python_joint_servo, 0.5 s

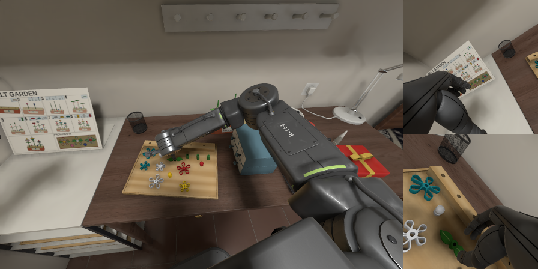R joints 90 19 -117 97 50 -72 104, 541 -52 59, -5 -5 -100, 98 -21 -3, 27, tips 12 20 105, 20 59 106, 5 59 105, -9 34 56, -18 33 50. L joints 156 77 -133 119 88 -74 40, 459 337 353, 0 0 -100, -100 0 0, 81, tips 13 10 103, 18 -89 104, 3 -90 105, -11 -90 102, -24 -88 86. Torso joints 673. Base. Head -21 46. Camera 129 -27 595, 65 -25 -72, -35 -93 0
right.servo_j([1.573, 0.330, -2.033, 1.685, 0.866, -1.253, 1.818])
right.gripper.move(0.027)
right.move_thumb(0.012, 0.020, 0.105)
right.move_index(0.020, 0.059, 0.106)
right.move_middle(0.005, 0.059, 0.105)
right.move_ring(-0.009, 0.034, 0.056)
right.move_little(-0.018, 0.033, 0.050)
left.servo_j([2.718, 1.352, -2.320, 2.082, 1.536, -1.295, 0.696])
left.gripper.move(0.081)
left.move_thumb(0.013, 0.010, 0.103)
left.move_index(0.018, -0.089, 0.104)
left.move_middle(0.003, -0.090, 0.105)
left.move_ring(-0.011, -0.090, 0.102)
left.move_little(-0.024, -0.088, 0.086)
torso.move(0.673)
base.move(0.000, 0.000, 0.000)
head.move(-0.363, 0.800)

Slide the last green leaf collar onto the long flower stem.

right.servo_j([1.614, 0.303, -2.086, 1.695, 0.866, -1.256, 1.999])
right.move_thumb(0.013, 0.019, 0.105)
right.move_ring(-0.009, 0.034, 0.055)
right.move_little(-0.018, 0.033, 0.051)
left.servo_j([2.726, 1.341, -2.312, 2.069, 1.553, -1.304, 0.690])
torso.move(0.666)
